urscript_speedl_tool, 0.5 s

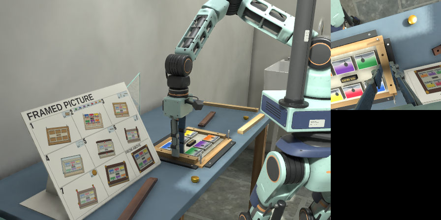R 52 473 1121, 2 100 -1, -48 0 -87, 24. Base. Camera 516, 1 29 96, 100 -2 0

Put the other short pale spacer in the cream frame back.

speedl(in_tool([-0.004, 0.000, -0.001, 0.00, 0.00, 0.00]), a=5)
rq_move(210)
set_base([0.000, 0.000, 0.000])
